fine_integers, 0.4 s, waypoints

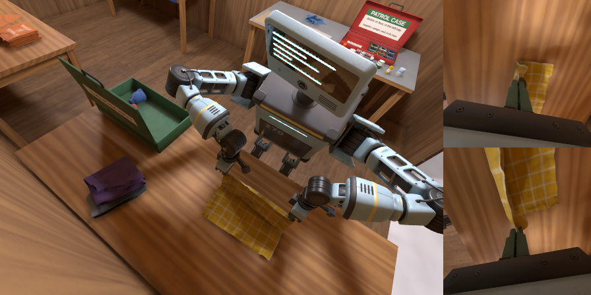R 411 -115 165, 2 0 -100, 100 2 2, 2. L 398 197 151, 9 0 -100, 99 -8 9, 2. Base. Camera 822 49 941, -53 -26 -81, -57 81 11
41066,-11542,16515,21930,22365,226,181,39799,19701,15110,22641,20877,1066,174,0,0,0

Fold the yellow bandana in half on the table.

38856,-11879,16515,21934,22358,275,0,37300,19772,14610,23283,19991,1430,9,9,-30,-1
